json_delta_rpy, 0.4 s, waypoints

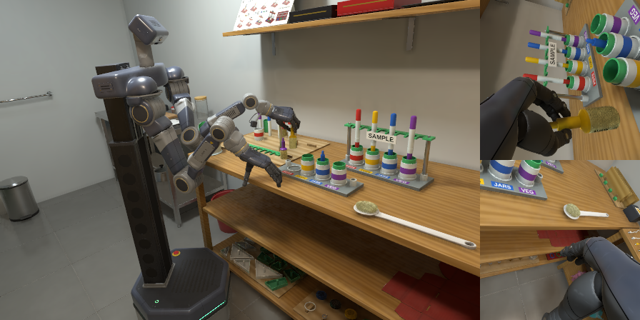R 481 -322 130, 0 0 -100, 100 0 0, 96, tips 15 -12 123, 21 106 124, 4 106 125, -13 107 122, -28 104 102. L 626 71 202, 43 46 -77, -86 48 -19, 11, tips 14 -33 124, 24 -59 126, 6 -58 125, -10 -43 56, -22 -41 51. Base. Camera 520 -1315 602, -10 93 -36, 99 7 -9

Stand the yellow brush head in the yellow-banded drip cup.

{"right": {"position": {"x": -0.1, "y": 0.0, "z": 0.0}, "rotation": {"roll": -0.1, "pitch": -0.1, "yaw": 0.0}}, "left": {"position": {"x": 33.9, "y": -58.9, "z": 13.6}, "rotation": {"roll": 15.6, "pitch": 1.2, "yaw": -3.3}, "grip": 0.00, "thumb": {"thumb_x": 4.0, "thumb_y": -15.0, "thumb_z": -4.0}, "index": {"index_x": -2.0, "index_y": 11.0, "index_z": -4.0}, "middle": {"middle_x": -0.4, "middle_y": 5.8, "middle_z": -2.8}, "ring": {"ring_x": -0.3, "ring_y": 0.6, "ring_z": 0.1}, "little": {"little_x": 0.7, "little_y": 0.9, "little_z": 0.9}}, "base": {"forward": -0.3, "left": 0.2, "turn_left": 0.0}}
